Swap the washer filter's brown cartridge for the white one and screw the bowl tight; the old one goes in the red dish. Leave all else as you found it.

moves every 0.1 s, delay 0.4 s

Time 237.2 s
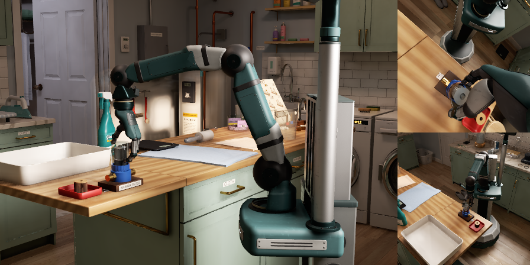C508 R437576662457580541559560445068t515506624i521588626m504589625e526505632

R493501500501558501500
R493502501501558501500
R494502503501558501500
R495501504501557501500
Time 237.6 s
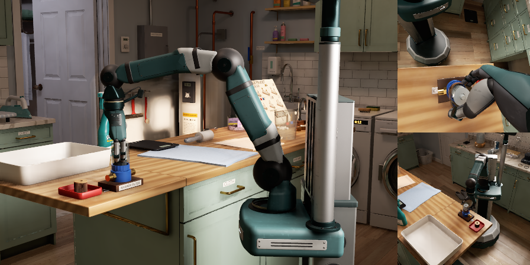C508 R437576661501580560501560420068t515505624i521588626m504589625e519508633

R495501505500557500500
R496501506500558500500
R498501507500558500500
R499501507500558500500
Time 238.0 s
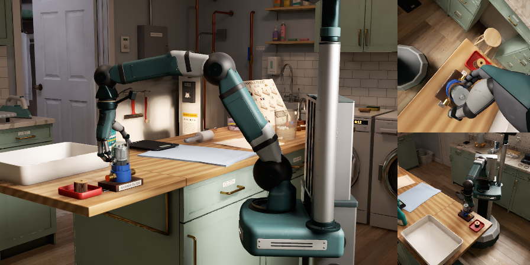C508 R436576661544580541442560445068t516505625i521588626m504589625e514511635

R500501507500558499500
R502501506499557499500
R503501506499557499500
R504501505499557499500
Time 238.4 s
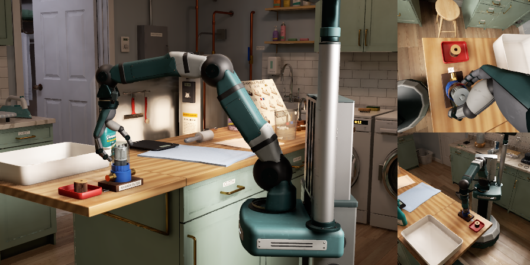C508 R436576662559580496420559506068t516506625i521588626m504589625e512512638

R505501504499557499500
R506501503499557499500
R506501502499557499500
R506501500499557498500
